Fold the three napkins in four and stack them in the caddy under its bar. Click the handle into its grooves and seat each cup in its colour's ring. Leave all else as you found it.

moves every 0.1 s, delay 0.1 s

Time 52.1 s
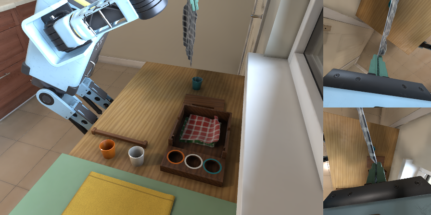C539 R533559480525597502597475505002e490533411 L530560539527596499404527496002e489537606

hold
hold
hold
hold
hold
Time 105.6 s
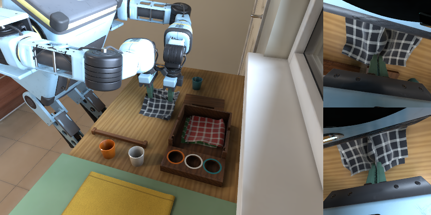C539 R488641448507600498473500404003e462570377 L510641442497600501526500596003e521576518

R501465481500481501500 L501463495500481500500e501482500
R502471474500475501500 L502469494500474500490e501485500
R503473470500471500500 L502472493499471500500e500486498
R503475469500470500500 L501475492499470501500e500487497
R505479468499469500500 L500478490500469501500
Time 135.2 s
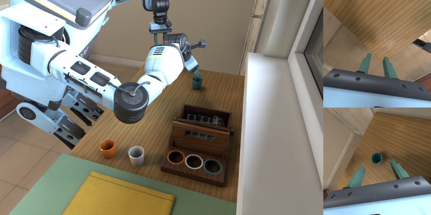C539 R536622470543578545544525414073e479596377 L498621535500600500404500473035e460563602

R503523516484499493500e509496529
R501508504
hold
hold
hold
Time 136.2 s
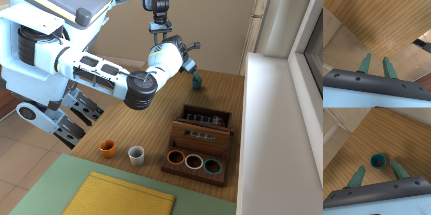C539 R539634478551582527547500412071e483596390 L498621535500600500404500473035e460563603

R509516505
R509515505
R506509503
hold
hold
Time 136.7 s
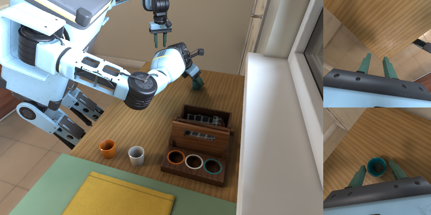C539 R544642480551582527547500412067e482599394 L498621535500600500404500473035e460563603

R499500500500500500460
R500500500500500500460
R500500500500500500460
R500500500500500500460
R500500500500500500490
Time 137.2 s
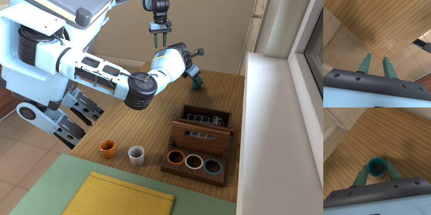C539 R544642480551582527547500412051e482599394 L498621535500600500404500473035e460563603

R500500500500500500490
R500500500500500500490
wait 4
R499482494
R498463487e505482485
R497457475e503478474
R494461464e498481465
R493465455e493484459
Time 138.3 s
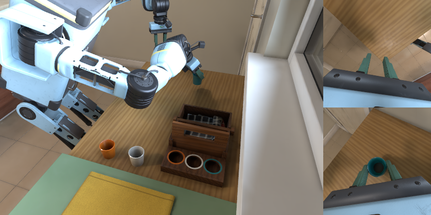C539 R543630474551582527547500412051e483594388 L498621535500600500404500473035e460563603

R493467451e489485456
R492472448e484486455
R492477445e480487455
R492482443
R492484443
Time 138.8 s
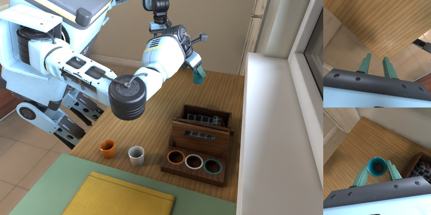C539 R539614447551582527547500412051e476586364 L498621535500600500404500473035e460563603

R491485442
R491486442
R493487442
R495488442e464488468
R497491441e465487472
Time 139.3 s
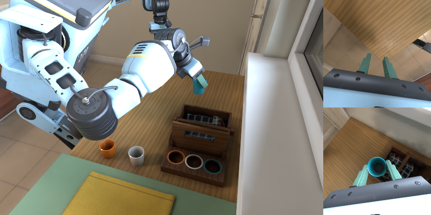C539 R535606416551582527547500412051e459581343 L498621535500600500404500473035e460563603

R500493440
R502495441
R502496441499501500500
R502497442499501499500
R503500445
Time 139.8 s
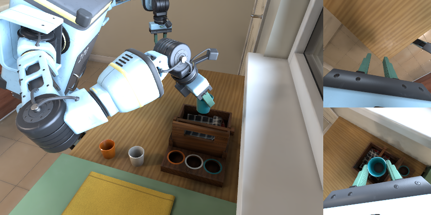C539 R535602384550582527547500412051e442577331 L498621535500600500404500473035e460563603

R504505450
R505512456
R507524469e496503499
R509534481e501505501
R509541492
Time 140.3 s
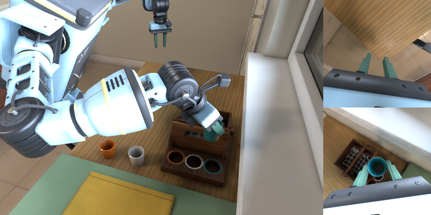C539 R538608359551582527547501412051e434576328 L498621535500600500404500473035e460563603

R507544498
R505544502
R504539503
R502524502
R500508501499500500500
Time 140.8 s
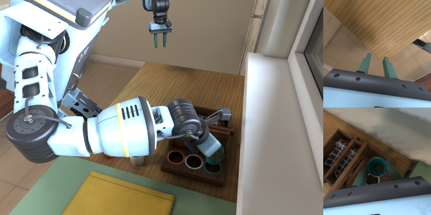C539 R541630358551582527547500412051e436583330 L498621535500600500404500473035e460563603

hold
hold
R501501498
R502503496
R501510497
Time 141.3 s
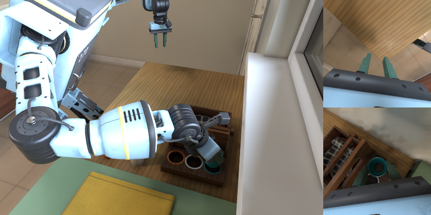C539 R541633358551582526547500412051e436584330 L498621535500600500404500473035e460563603

R500516499
R500519499
R500518499
R500511500
hold
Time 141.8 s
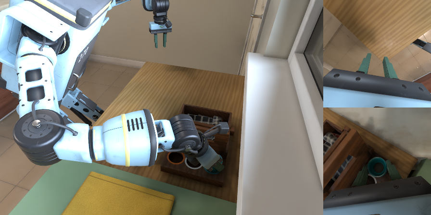C539 R542641357551582527547500412051e437587331 L498621535500600500404500473035e460563603

hold
hold
R499503500500500501512
hold
hold
hold
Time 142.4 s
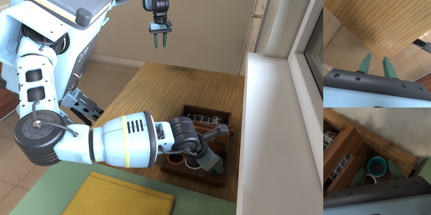C539 R542642357551582527547500412063e437587331 L498621535500600500404500473035e460563603

R496492498
R487479494
R472473494500500500503
R455479500
R445488506500499500505
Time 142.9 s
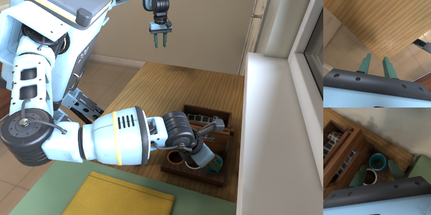C539 R536634355551582527546500411064e431583327 L498621535500600500404500473035e460563603

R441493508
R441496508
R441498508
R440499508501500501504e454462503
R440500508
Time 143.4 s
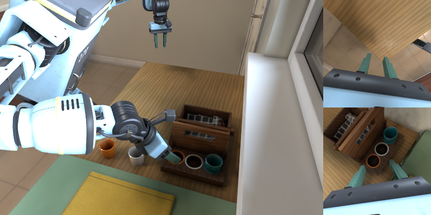C539 R505630358551582526547499412069e404565322 L498621535500600500404500473035e460563603

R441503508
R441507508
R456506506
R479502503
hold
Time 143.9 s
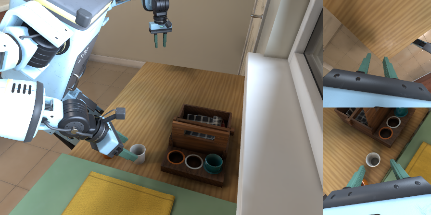C539 R475632361551582526547500411073e383545328 L498621535500600500404500473035e460563603

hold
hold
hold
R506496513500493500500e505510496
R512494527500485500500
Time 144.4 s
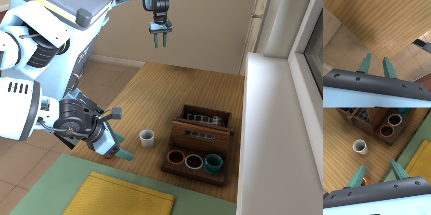C539 R474632361551582527547500412073e382545329 L498621535500600500404500473035e460563603

R515499532500482500500
R514506529500484500500
R509506518500490500500
hold
hold
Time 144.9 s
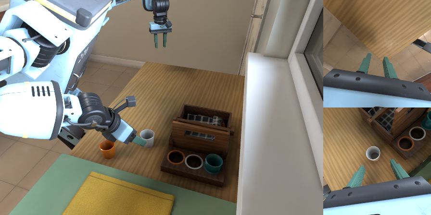C539 R480632375542582539568500427073e392555324 L498621535500600500404500473035e460563603

hold
R505500510
R509501519500500500497
R511509519
R512518513500500500497
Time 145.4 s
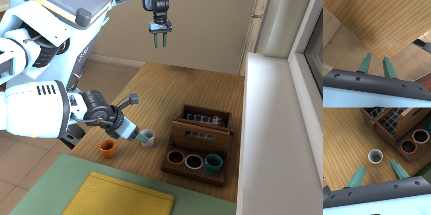C539 R482632379542582539568500427070e395557323 L498621535500600500404500473035e460563603

R512522511
R511521510
R506513506
R502505502
hold
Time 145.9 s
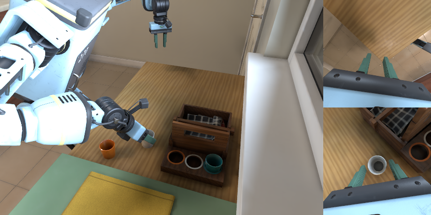C539 R487642385542582539568500427067e405567322 L498621535500600500404500473035e460563603

R500500500500500500460
R500500500500500500460
R500500500500500500460
R500500500500500500460
R500500500500500500490
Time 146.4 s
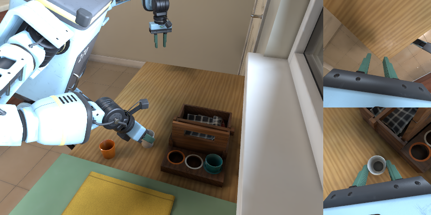C539 R487642385542582539568500427051e405568322 L498621535500600500404500473035e460563603

R500500500500500500490
R500500500500500500490
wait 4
R500482500
R500464499
R505454495500503500500
R511452491501506500500
R519454485500507500500
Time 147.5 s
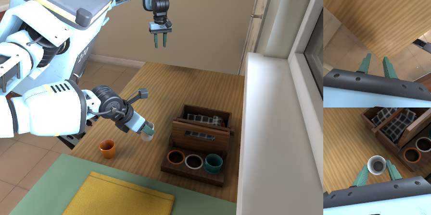C539 R488629384543582538567500426051e402563322 L498621535500600500404500473035e460563603

R525460480500507500500
R533471477500507500500
R539483474500507499500
R541499473500507499500
R541514475500506499500
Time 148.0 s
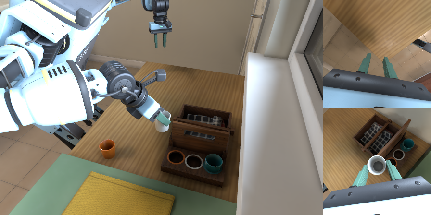C539 R503611373547582533557500418051e407565322 L498621535500600500404500473035e460563603

R538528479500505500500e526519502
R534537482499505500500
R531541485499504499500
R526543488499504499500
R515528493
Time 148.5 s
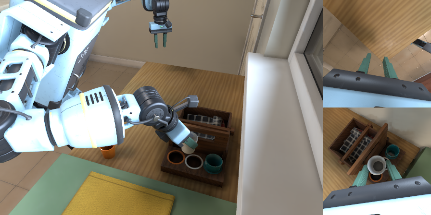C539 R523626363550582528549501413051e421576324 L498621535500600500404500473035e460563603

R505511498
R500502500500500500500
hold
hold
R500500500
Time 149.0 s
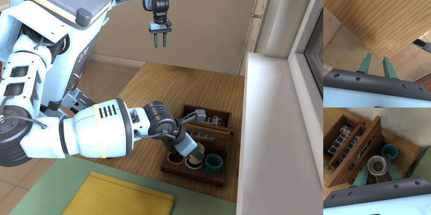C539 R527633361551582527547500412051e424580325 L498621535500600500404500473035e460563603

hold
R499500499
R499501498
R499505498
R499512498
R500517499
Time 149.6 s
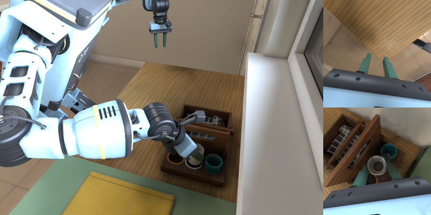C539 R527634361551582527547500412051e424580325 L498621535500600500404500473035e460563603

R501518500
R500514500
R500506500
hold
hold
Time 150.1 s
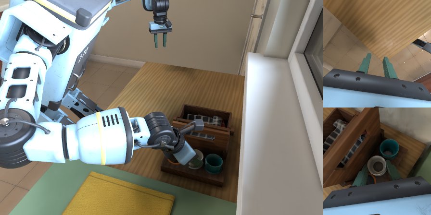C539 R527640361551581527547500412051e424582326 L498621535500600500404500473035e460563603

R499504500499500501512
hold
hold
R500500499500500500500
R498497499
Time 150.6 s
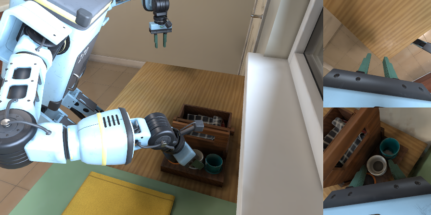C539 R527641361551582527547500412063e424582326 L498621535500600500404500473035e460563603

R491486495
R481475493500499500500
R466476497500495500503
R453485504500491500505
R447492508500490500500
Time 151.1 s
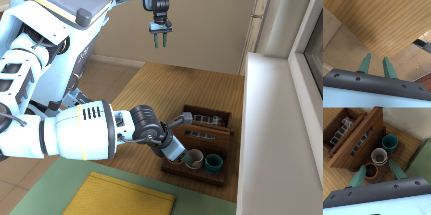C539 R516633359550582529551500414068e416575323 L498621535500600500404500473035e460563603

R446495508500489500500
R446497508500488501500
R446498508500488501504
R446499508501489501500e464470509
R446500508501489500500
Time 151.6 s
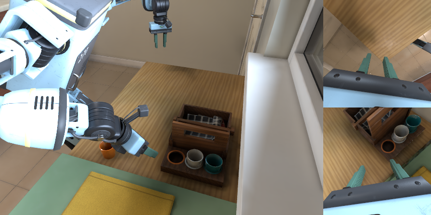C539 R486630362542582538568499426072e395556324 L498621535500600500404500473035e460563603

R445501507500489500500
R445502507500489500500
R446505507500489501500
R451507507500489501500
R470505505
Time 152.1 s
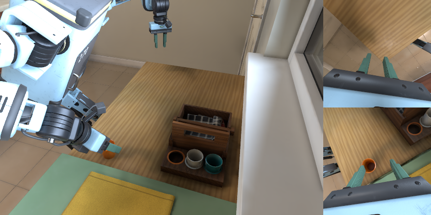C539 R457632366534582546581500442072e376543332 L498621535500600500404500473035e460563603

R490501502501498500500
hold
hold
R502510506
R504520513500500500494
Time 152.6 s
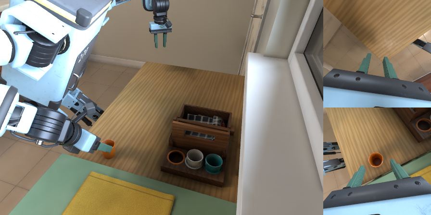C539 R452633367532582548583500445072e371542334 L498621535500600500404500473035e460563603

R506523515
R506520513
R504512508
hold
hold
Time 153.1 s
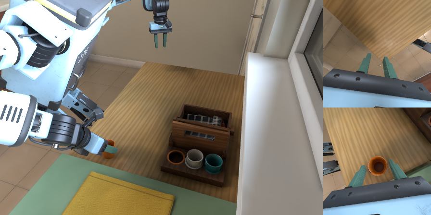C539 R454642373532582548583500445066e380546329 L498621535500600500404500473035e460563603

R500500499500500500460
R500500500500500500460
R500500500500500500460
R500500500500500500490
R500500500500500500490
R500500500500500500490
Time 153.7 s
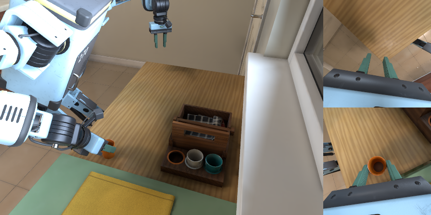C539 R454642373532582548583500445051e380546329 L498621535500600500404500473035e460563603

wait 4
R500483500
R504468499
R522471497500505500500
R542484495500511500500
R553493493500513500500
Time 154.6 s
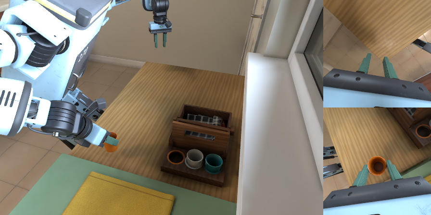C539 R460632372534582546580500440051e378543331 L498621535500600500404500473035e460563603

R555496492500514500500e531523485
R554497493500514500500
R554498492500514499500
R555501492500514499500
R555503492500514499500
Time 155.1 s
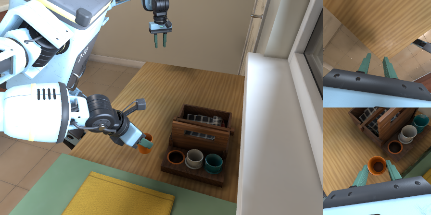C539 R490630368545582536562500422051e395555324 L498621535500600500404500473035e460563603

R554505491500514500500
R549507492500513500500
R531505495500509499500
hold
hold
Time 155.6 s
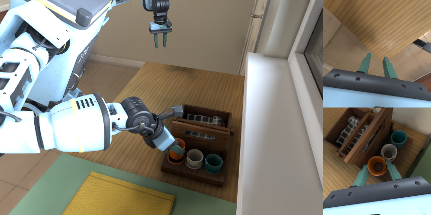C539 R513633365551582526545501410051e413574323 L498621535500600500404500473035e460563603

hold
R500501500
hold
R500501500
R499501498
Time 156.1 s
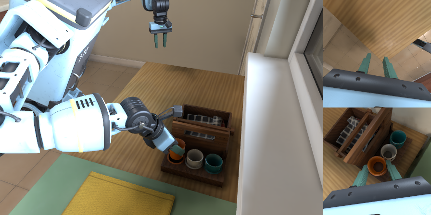C539 R513633365552582526545500411051e413574323 L498621535500600500404500473035e460563603

R500506498
R500513499
R500517500
R500518500
R500514500
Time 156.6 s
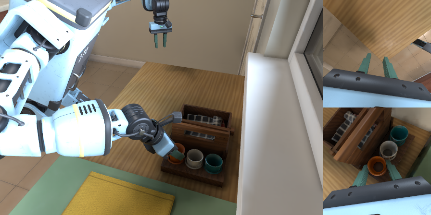C539 R513639365552582526545500411051e413575323 L498621535500600500404500473035e460563603

R500507500
hold
hold
R499505500499500502512
hold
hold
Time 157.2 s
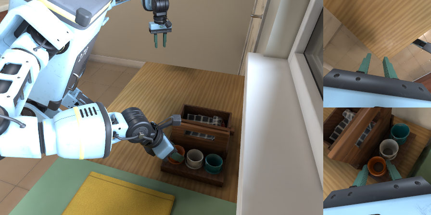C539 R513641365552581526545500411055e414576323 L498621535500600500404500473035e460563603

R500500500500500500500
R499497499
R491486495
R481473492
R469465494
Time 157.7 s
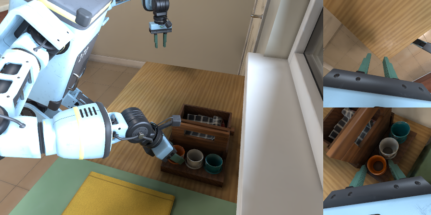C539 R511639364551582526545500411063e412574323 L498621535500600500404500473035e460563603

R461463498
R457464500e457455506
R459467500
R474479500
hold
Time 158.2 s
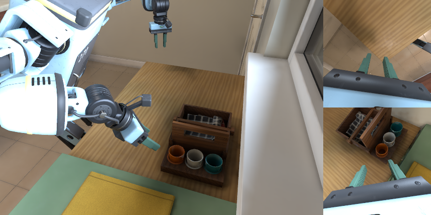C539 R492620362552582525545500410063e392552325 L498621535500600500404500473035e460563603

hold
hold
hold
hold
hold
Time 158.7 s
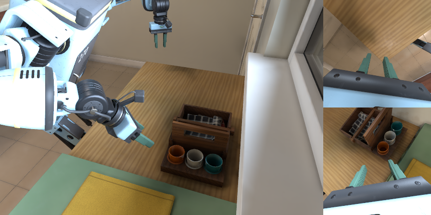C539 R489619362551582526545500411063e390550326 L498621535500600500404500473035e460563603

hold
hold
hold
hold
hold
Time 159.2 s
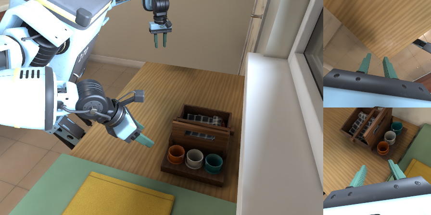C539 R489619362551582526545500411063e390550326 L498621535500600500404500473035e460563603

hold
hold
hold
hold
hold
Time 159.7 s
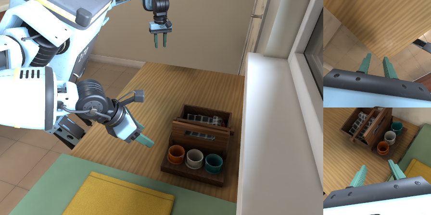C539 R489619362551582526545500411063e390550326 L498621535500600500404500473035e460563603

done
